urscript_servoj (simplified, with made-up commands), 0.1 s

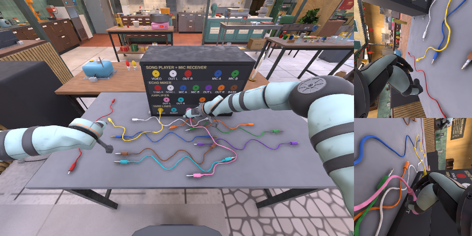R joints 108 39 -127 74 29 15 31, 652 -70 49, 53 5 -85, -1 100 5, 4, tips 14 27 91, 15 48 92, 5 38 53. L joints 69 83 -69 133 68 -108 96, 475 335 116, 6 53 -84, -100 3 -5, 14, tips 14 -21 90, 14 -58 91, 5 -36 63. Torso joints 202. Base. Head 0 35. Camera 174 1 525, 71 0 -71, 0 -100 0
right: servoj([1.8813, 0.6855, -2.2123, 1.2977, 0.5076, 0.2699, 0.5428])
right: rq_move(243)
right: set_thumb([0.014, 0.027, 0.091])
right: set_index([0.015, 0.048, 0.092])
right: set_middle([0.005, 0.038, 0.053])
left: servoj([1.2088, 1.4449, -1.1984, 2.3233, 1.1938, -1.8854, 1.6712])
left: rq_move(212)
left: set_thumb([0.014, -0.021, 0.090])
left: set_index([0.014, -0.058, 0.091])
left: set_middle([0.005, -0.036, 0.063])
set_torso([0.202])
set_base([0.000, 0.000, 0.0000])
set_head([0.0000, 0.6092])

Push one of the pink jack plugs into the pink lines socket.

right: servoj([1.8889, 0.6763, -2.2285, 1.2866, 0.5064, 0.2880, 0.5537])
right: rq_move(255)
right: set_thumb([0.015, 0.037, 0.087])
right: set_index([0.017, 0.038, 0.086])
left: rq_move(213)
left: set_thumb([0.014, -0.022, 0.090])
left: set_index([0.014, -0.058, 0.092])
left: set_middle([0.005, -0.036, 0.062])
set_base([0.000, 0.000, 0.0001])
set_head([-0.0021, 0.6084])
